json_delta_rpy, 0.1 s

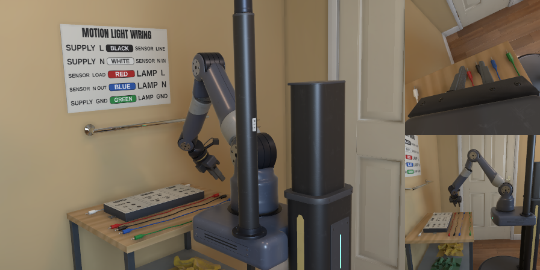R 475 -238 91, -10 -62 -78, -99 13 3, 33. Base. Camera -751 886 516, 75 -64 -15, -65 -76 -4

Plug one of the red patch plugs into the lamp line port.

{"arm": {"position": {"x": 6.8, "y": 1.7, "z": -9.2}, "rotation": {"roll": -0.9, "pitch": -0.3, "yaw": 2.5}}}
